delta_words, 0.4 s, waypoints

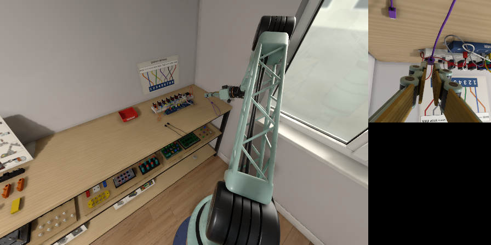R 217 638 1070, -67 45 59, -70 -13 -70, 11. Base. Camera 752, 0 68 73, 100 0 0

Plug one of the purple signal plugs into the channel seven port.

R left 69 up 20 away 3 tipnear 16 ccw 16 tipright 7 close 11 B500500500
